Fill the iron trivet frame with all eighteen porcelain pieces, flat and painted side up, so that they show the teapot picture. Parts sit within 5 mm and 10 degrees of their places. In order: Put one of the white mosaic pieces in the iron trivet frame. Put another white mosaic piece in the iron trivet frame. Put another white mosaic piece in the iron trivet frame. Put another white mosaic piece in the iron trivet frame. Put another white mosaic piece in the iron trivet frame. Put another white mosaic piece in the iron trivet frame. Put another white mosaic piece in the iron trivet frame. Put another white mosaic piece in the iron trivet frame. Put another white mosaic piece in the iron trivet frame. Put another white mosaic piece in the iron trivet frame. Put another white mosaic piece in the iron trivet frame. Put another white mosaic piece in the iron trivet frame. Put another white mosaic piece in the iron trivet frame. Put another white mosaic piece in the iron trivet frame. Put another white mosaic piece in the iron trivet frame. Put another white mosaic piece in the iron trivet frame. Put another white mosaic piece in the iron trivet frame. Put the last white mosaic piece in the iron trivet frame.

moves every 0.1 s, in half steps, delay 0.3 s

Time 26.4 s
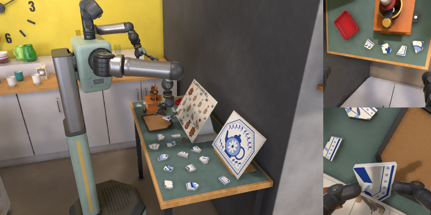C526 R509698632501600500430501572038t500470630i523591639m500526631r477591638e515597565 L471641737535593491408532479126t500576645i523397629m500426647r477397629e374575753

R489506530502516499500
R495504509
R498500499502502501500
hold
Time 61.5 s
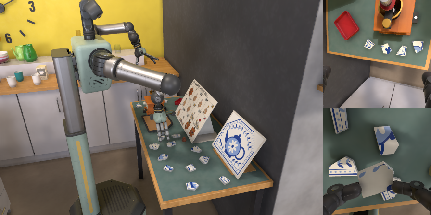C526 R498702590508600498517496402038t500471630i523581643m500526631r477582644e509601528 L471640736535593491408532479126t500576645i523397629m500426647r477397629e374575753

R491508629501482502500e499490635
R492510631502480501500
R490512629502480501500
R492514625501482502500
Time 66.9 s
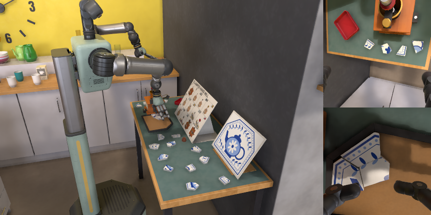C526 R494709662504600498551497414042t500469629i523602629m500529631r477602629e504603600 L471641737535593491408532479126t500576645i523397629m500426647r477397629e374575753

R496406493499490502500e506406495
R498404493499490502500e497402497
R499400496499490502500e491404495
R502392501499490502500e491414489
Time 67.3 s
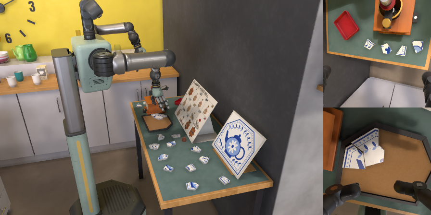C526 R492690661503600499556498417042t500469629i523603629m500529631r477602629e507588597 L471641737535593491408532479126t500576645i523397629m500426647r477397629e374575753

R505386504499490504500e482408490
R507382506499492504500e474404490
R507384506501492502500e474420490
R505398506501494502500e469424491
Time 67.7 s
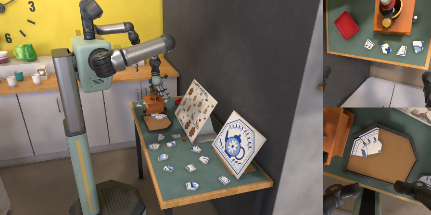C526 R492668661502600500563498422042t500469629i523603629m500529631r477602629e506567595 L471641737535593491408532479126t500576645i523397629m500426647r477397629e374575753

R505430504499496502500e471444498
R504456501e483470501
R501480498e493490502
hold
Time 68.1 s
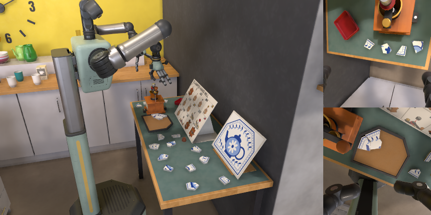C526 R493644662500600500567500426042t500469629i523603629m500529631r477602629e501548592 L471641737535593491408532479126t500576645i523397629m500426647r477397629e374575753

hold
R499500498
B501499500
B505492499
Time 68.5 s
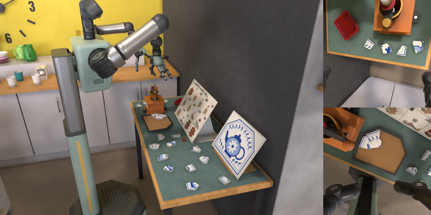C526 R494638663500600500568500427042t500469629i523603629m500529631r477602629e498544591 L471641737535593491408532479126t500576645i523397629m500426647r477397629e374575753

B513480499
B522467498
B527460497
B528458496
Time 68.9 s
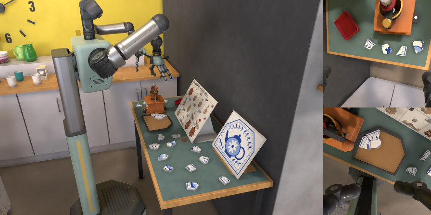C526 R495638663500600500568499426042t500469629i523603629m500529631r477602629e499544591 L472641736535593491408533479126t500576645i523397629m500426647r477397629e375575753

B523465497
B515477498
B507489500
hold
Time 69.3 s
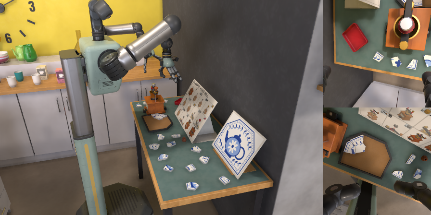C526 R513639650500600500567500426042t500469629i523603629m500529631r477602629e516544578 L491641723534593491408532480126t500576645i523397629m500426647r477397629e393575742

hold
hold
hold
hold
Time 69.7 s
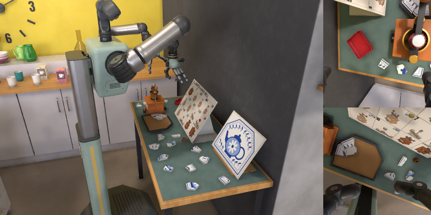C526 R518638645500600500567500426042t500469629i523603629m500529631r477602629e521544575 L496640719535593491408532480126t500576645i523397629m500426647r477397629e398576738

hold
hold
hold
hold
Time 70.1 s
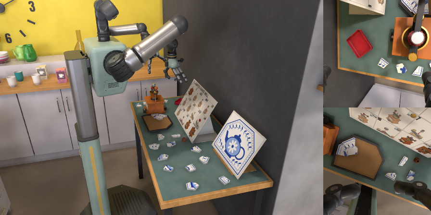C526 R518639646500600500567500426042t500469629i523603629m500529631r477602629e521544574 L496641720535593491408532480126t500576645i523397629m500426647r477397629e399575738

R503494488500506500500t500499500m500501500
R510494474500514500500t500498500m500502500
R519508449502530501500
R525526428502544501500
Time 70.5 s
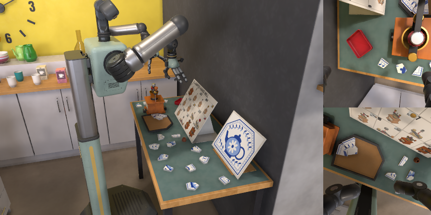C526 R517639646500600500567500426042t500469629i523603629m500529631r477602629e521544575 L495641720535593491408533480126t500576645i523397629m500426647r477397629e398575738

R533544408500558500500
R535556400500564500500
R536560396500566500500
R538560397500568500500
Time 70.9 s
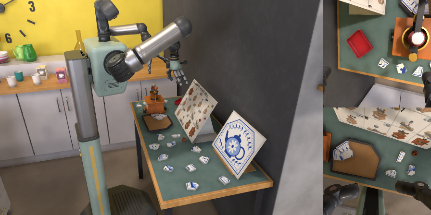C526 R522641637500600500550500413045t500468629i523603629m500531631r477602629e526546565 L496641720535593491408532480126t500576645i523397629m500426647r477397629e399575738

R539560393500570500500e518544409
R537558394500568500500e510542407
R537556394504568499500e502546392
R537554392510568501500e489548378
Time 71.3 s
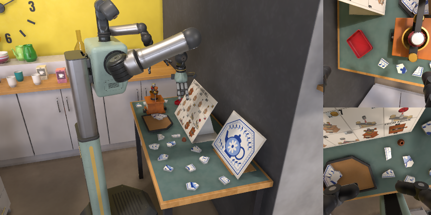C526 R530654615499600501501501400046t500468629i523603629m500531631r477602629e534556545 L496641720535593491408532480126t500576645i523397629m500426647r477397629e398575738

R538554390510570501500
R540552391506570500500
R540552389504572501500
R540550391501572502500
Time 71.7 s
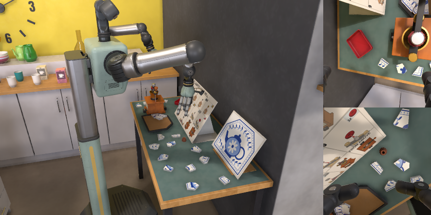C526 R539667592499600505451504413046t500468629i523603629m500531631r477602629e534566521 L496641720535593491408532480126t500576645i523397629m500426647r477397629e398575738

R539546393497570503500e467528434
R542546391494572505500e472522452
R542546391493572504500e477522464
R539544393492572506500
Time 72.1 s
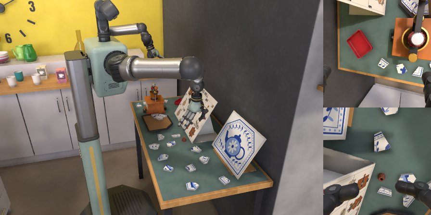C526 R548678568501600508413505452046t500468629i523603629m500531631r477602629e526576499 L496640720535593491408533480126t500576645i523397629m500426647r477397629e398575738

R542542391494572505500e478534469
R542542391496572501500
R540542389498572499500
R540542389500574500500
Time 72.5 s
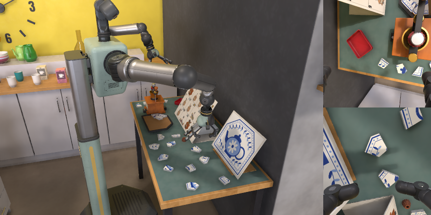C526 R558689544500600503400499505046t500468629i523603629m500531631r477602629e521581489 L496640720535593491408532480126t500576645i523397629m500426647r477397629e398575738

R540546389499574502500
R540550399498568499500
R532556418498556499500
R522558438500542500500
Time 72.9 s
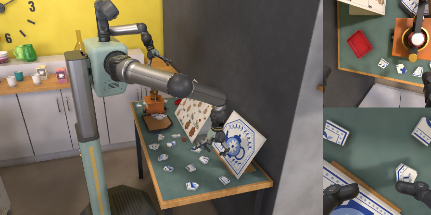C526 R567699519499600502418498557046t500468629i523603629m500531631r477602629e515588483 L496640719535593491408532480126t500576645i523397629m500426647r477397629e398575738

R512546466501522498500
R502530486499508498500
R499514498
hold
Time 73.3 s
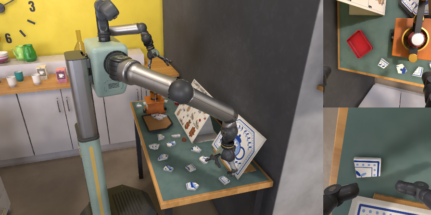C526 R574709502498600502447497585046t500468629i523603629m500531631r477602629e517594485 L496640719535593491408532480126t500576645i523397629m500426647r477397629e398575738

R498498501500500500500
hold
R498500499
R498506499
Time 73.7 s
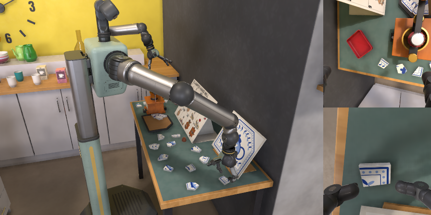C526 R575715499499600502453498588046t500468629i523603629m500531631r477602629e518597486 L496640719535593491408532480126t500576645i523397629m500426647r477397629e398575738

R496514499
R496518499
R498516499
R499508502
hold
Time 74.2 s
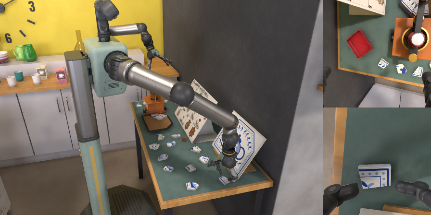C526 R575717499499600502453498588046t500468629i523603629m500531631r477602629e518598487 L496640719535593491408532480126t500576645i523397629m500426647r477397629e398575738

hold
hold
hold
R498500499t500504500m500498500
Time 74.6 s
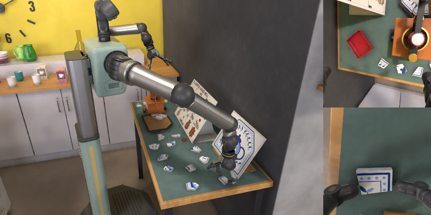C526 R575719499499600502453498588046t500468629i523603629m500531631r477602629e519599488 L496640719535593491408532480126t500576645i523397629m500426647r477397629e398575738

R499502498t500507500m500495500
Rm500491500
Rt500505500m500495500
Rt500502499m500495498
Rt500503498i500497502m500495497r500499501
Ri500496503m500494497r500498502
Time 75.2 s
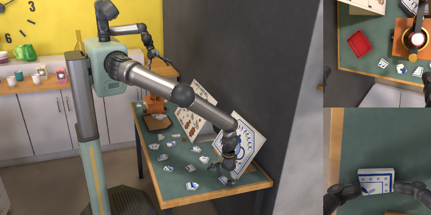C526 R575720499499600502453498588039t500472629i523603629m500528631r477602629e519599488 L496640719535593491408532480126t500576645i523397629m500426647r477397629e398575738

Rt500504498i500495504m500493498r500497503
R498496501t500505498
R498492499i500496503m500491497r500497502
R498486499t500506498i500496503r500498502
R498482501i500496503m500489496r500497502
Rt500507497i500496503r500496503
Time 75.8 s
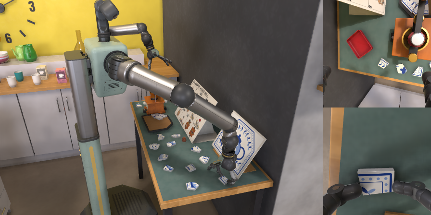C526 R575720499499600502453498588038t500471629i523598633m500527631r477600632e519599488 L496641720535593491408532480126t500576645i523397629m500426647r477397629e398575738

R498494499t500508497m500488495
Ri500497502m500487495r500496503
hold
R498496501t500510496i500498502m500485494r500496502
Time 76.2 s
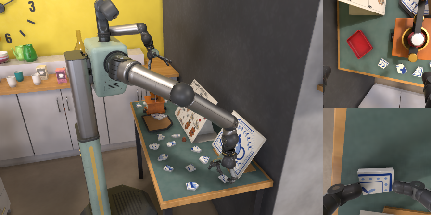C526 R575717499499600502453498588038t500472629i523593636m500527631r477596635e518598487 L496640719535593491408532480126t500576645i523397629m500426647r477397629e398575738

R494488507500498500500e504492501
R488478513500496500500t500511495i500497502m500483493r500497502e499482496
R474470532500488500500i500499500r500497502
R457466554500482500500t500512495m500482492
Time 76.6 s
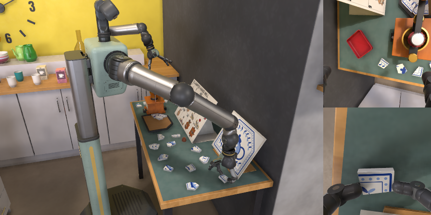C526 R575717499499600502453498588038t500472629i523591638m500527631r477592638e518598487 L496640719535593491408532480126t500576645i523397629m500426647r477397629e398575738

R442466579500476500500i500498501m500481491r500497502
R432472593502472501500
R426476599502470501500t500513494i500496502m500479490r500497501
R426478599500468500500
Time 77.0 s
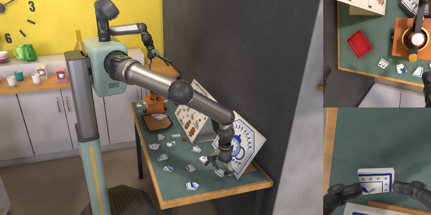C526 R570712506499600502446498584038t500472629i523589639m500527631r477588640e516594484 L496640719535593491408532480126t500576645i523397629m500426647r477397629e398575738

R427480602502468501500t500514493i500497502m500478489r500498501e518492518
R426484599501470502500e527496529
R425486601502468501500t500515492i500497502m500477488r500498502e533502539
R426490599502468501500e538506548
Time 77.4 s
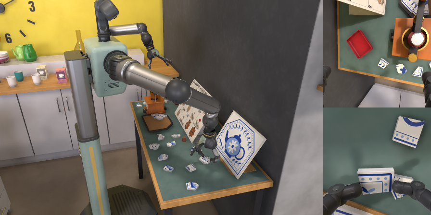C526 R555706527499600502428498570038t500472630i523585641m500527631r477585641e514592482 L496640720535593491408532480126t500576645i523397629m500426647r477397629e398575738

R425490601502468501500t500516492i500497501m500475487r500497502e545506561
R426494597500470500500e548508570
R426494599502470501500t500517491i500498501m500474486e548512580
R425496601502470501500e548514593
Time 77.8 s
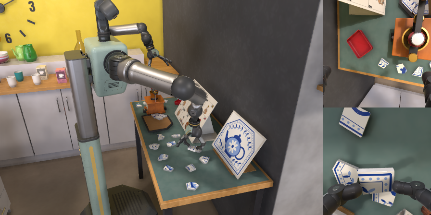C526 R539704549498600502414497551038t500472629i523583643m500527631r477583643e521591489 L496640720535593491408532480126t500576645i523397629m500426647r477397629e398575738

R425498601502468501500t500518491i500498501m500473485r500499500e545516611
R425500601502468501500
R427500600502470501500i500498501r500498501
R424502599502468501500r500497501
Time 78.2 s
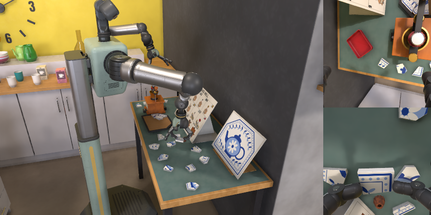C526 R523703571498600502405497530038t500472629i523580644m500527631r477582644e531594506 L496641720535593491408532480126t500576645i523397629m500426647r477397629e398575738

R427504600502468501500
R426508599502468501500e497518639
R426508599502470499500e485518639
R429508596502470499500
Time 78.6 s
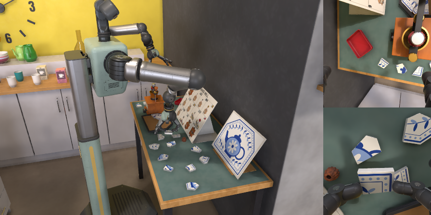C526 R507703594497600502400497506038t500472630i523579645m500527631r477579645e537599533 L496641720535593491408532480126t500576645i523397629m500426647r477397629e398575738

R436512586502474501500
R449512569502478501500
R465514542502484501500
R479512523502492501500
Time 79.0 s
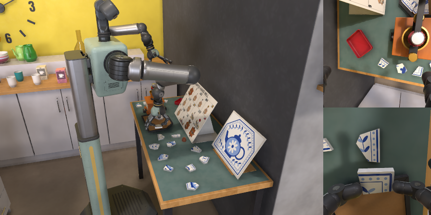C526 R491705616497600502402497482038t500472630i523578645m500527631r477577645e535603562 L496641720535593491408532480126t500576645i523397629m500426647r477397629e398575738

R491508508
hold
hold
hold
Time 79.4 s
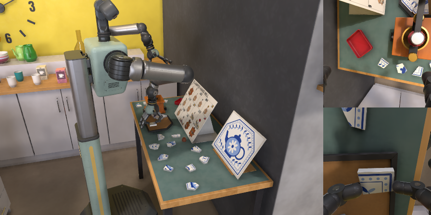C526 R483708627496600502404497471038t500472630i523578645m500527631r477577645e529607575 L496641720535593491408532480126t500576645i523397629m500426647r477397629e399575738

R499502498502498499500
R501508498
R501520498502500499500
R501528498
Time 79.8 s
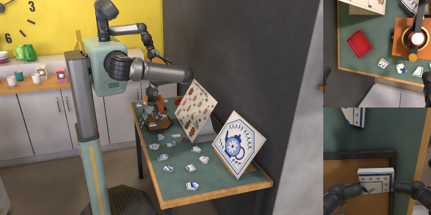C526 R482709627496600503404497471038t500472630i523578645m500527631r477577645e529608575 L496641720535593491408532480126t500576645i523397629m500426647r477397629e399575738

R499524498
R499516498
R499510498
R497508495
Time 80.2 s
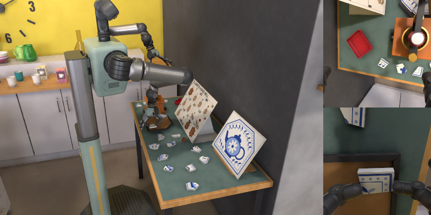C526 R483713627497600504405498470038t500472630i523578645m500527631r477577645e529610575 L496641720535593491408532480126t500576645i523397629m500426647r477397629e398575738

R497504495
R497502495
hold
hold
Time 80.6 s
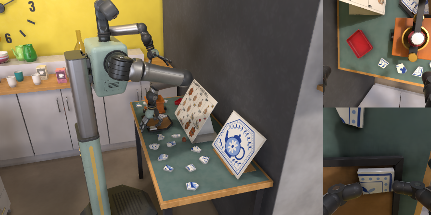C526 R483716627497600504405498470038t500472630i523578645m500527631r477577645e528612575 L496641720535593491408532480126t500576645i523397629m500426647r477397629e399575738

hold
Rt500510496m500485495
R499498498t500499500m500499500
Rm500501500
hold
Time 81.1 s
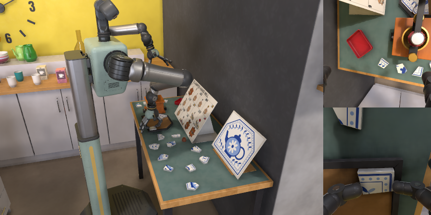C526 R482717627497600504405498470038t500472630i523578645m500527631r477577645e528613575 L496641720535593491408532480126t500576645i523397629m500426647r477397629e399575738

Rt500498500m500502500
Rt500497500i500508496m500502500r500508496
Ri500514492r500514492
Ri500519488r500514492
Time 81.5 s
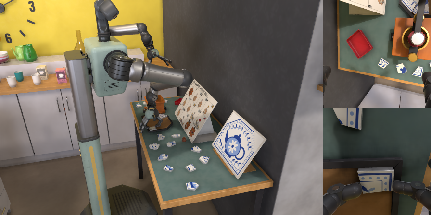C526 R482717627497600504405498470039t500471630i523578645m500527631r477577645e528613575 L496641720535593491408532480126t500576645i523397629m500426647r477397629e399575738

Ri500513491r500513492
Ri500511492r500510493
Rt500500499i500507495r500509494
Rr500507494
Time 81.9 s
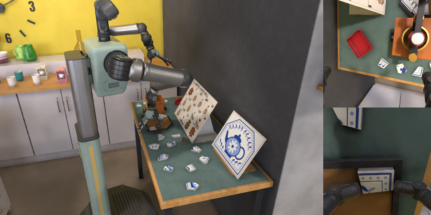C526 R482717627497600504405498470043t500469629i523593636m500529631r477590638e528613575 L496641720535593491408532480126t500576645i523397629m500426647r477397629e399575738

hold
R500492494t500501500i500501499
R503484490i500502498
R512476474
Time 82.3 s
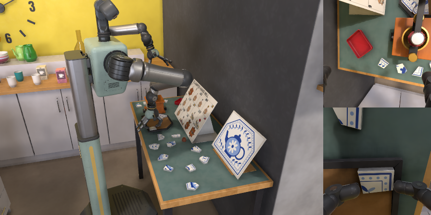C526 R482717627497600504405498470043t500469629i523601630m500529631r477601631e528613575 L496641720535593491408532480126t500576645i523397629m500426647r477397629e399575738

R526472447499498498500e524470459
R539472422498496499500e532462432
R550476400498496499500
R553482388498496499500
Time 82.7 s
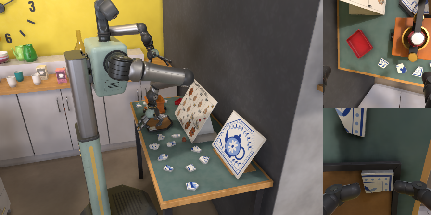C526 R484713623497600504405499470042t500469629i523601631m500529631r477602629e530610572 L496641720535593491408532480126t500576645i523397629m500426647r477397629e399575738

R554486386
R556490387498496499500
R556494387e496468368
R555496389498496499500e484470368
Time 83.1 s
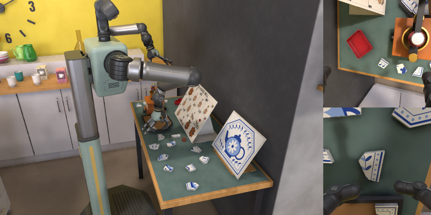C526 R495708602498600503406499467042t500470629i523601631m500529631r477602629e537603552 L496641720535593491408532480126t500576645i523397629m500426647r477397629e399575738

R556498387499496502500e468472364
R555500389499496502500e451492361
R556502385498496499500e440496368
R554502386498496499500e437490388
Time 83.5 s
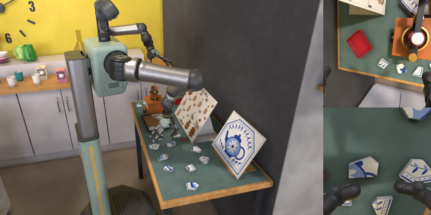C526 R508707577498600502407499464042t500470629i523601631m500529631r477602629e536597522 L496641720535593491408532480126t500576645i523397629m500426647r477397629e398575738

R556504387498496499500e430494397
R557508389498496499500
R556512387498496499500
R552514400499496498500
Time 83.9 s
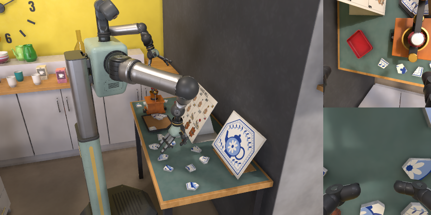C526 R520708553497600501408498462042t500470629i523601631m500529631r477602629e524594494 L496640720535593491408532480126t500576645i523397629m500426647r477397629e398575738

R544518413499496498500
R531518434
R518518459498498499500
R507512481
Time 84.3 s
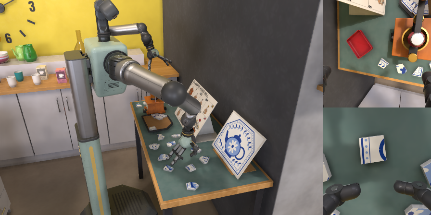C526 R532711530498600500409498459042t500470629i523601631m500529631r477602629e510593478 L496640719535593491408532480126t500576645i523397629m500426647r477397629e398575738

hold
R500500500
hold
hold
